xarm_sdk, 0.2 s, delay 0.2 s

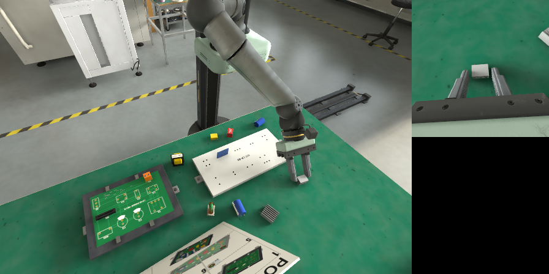R 681 -98 12, 70 -11 -71, -16 -99 0, 41. Camera 825 -525 578, -57 31 -76, 46 89 2
arm.set_servo_cartesian([681.3, -98.2, 12.4, -179.8, -45.1, -9.1])
arm.set_gripper_position(315)

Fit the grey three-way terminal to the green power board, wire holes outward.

arm.set_servo_cartesian([681.4, -98.3, 15.3, -179.8, -45.1, -9.1])
arm.set_gripper_position(6)
